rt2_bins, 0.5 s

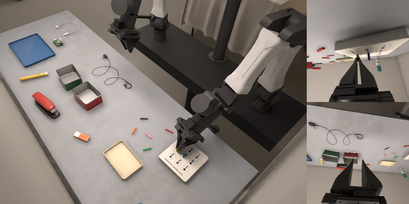R 339 -173 193, 40 1 -92, -3 100 0, 24. L 424 219 38, 77 -14 -63, 18 98 0, 5. Camera 750 452 751, -42 -48 -77, -76 65 1

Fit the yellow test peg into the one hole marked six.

0 128 128 128 128 128 128 173 127 128 128 128 129 128 173
